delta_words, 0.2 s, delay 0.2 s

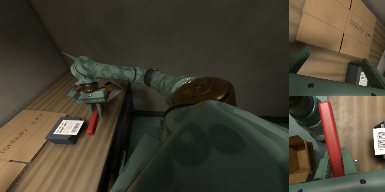R -218 379 251, 4 91 -41, -99 0 -11, 22. L -512 368 -39, -39 76 52, 5 -54 84, 110. Base. Head -60 45. Camera 532, 0 71 71, 100 0 0

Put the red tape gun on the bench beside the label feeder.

R right 1 down 86 near 5 tipaway 0 close 22 L left 64 down 38 away 36 close 85 B500500500
